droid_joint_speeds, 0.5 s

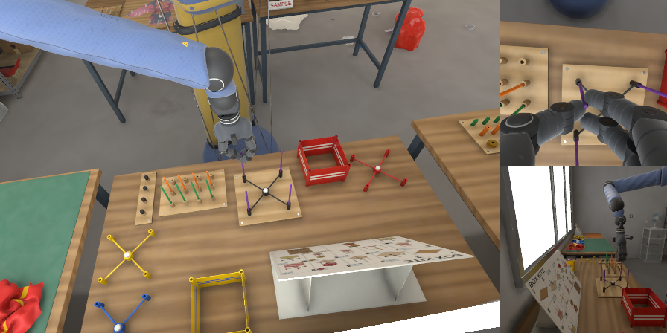R joints 85 52 -115 116 -61 -12 86, 594 -269 183, -2 10 -99, 42 90 8, 0, tips 0 -9 176, 15 10 178, -15 7 176. Torso joints 887. Base. Camera 1109 -499 869, -53 27 -80, 53 85 -7

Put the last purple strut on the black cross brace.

[-0.03, -0.02, 0.00, -0.03, 0.01, -0.02, -0.01, 1.00, 0.000, 0.000, 0.000, 0.000, 0.000, 0.000, 0.000, 0.000, 0.000, 0.000, 0.000, 0.000, 0.000]
